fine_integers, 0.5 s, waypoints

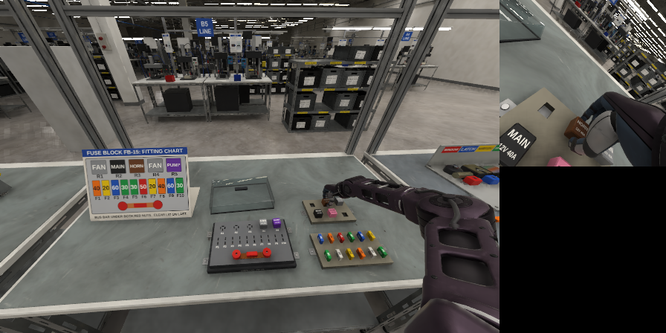R 551 -485 39, 0 0 -100, 98 -19 0, 16, tips 13 19 104, 12 58 105, 5 37 62, -8 34 55, -18 33 50. Base. Head -14 35. Camera 136 -26 599, 79 -20 -58, -25 -97 0
55106,-48498,3939,-24276,-19933,24,1632,1283,1858,10408,1229,5815,10544,550,3685,6214,-841,3396,5536,-1759,3324,5013,0,0,0,-2510,6189

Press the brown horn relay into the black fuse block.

55064,-47513,7931,-24276,-19927,22,0,1586,4921,9330,1797,2607,9152,549,3687,5916,-841,3396,5236,-1759,3324,4813,1,-8,0,-2529,6194
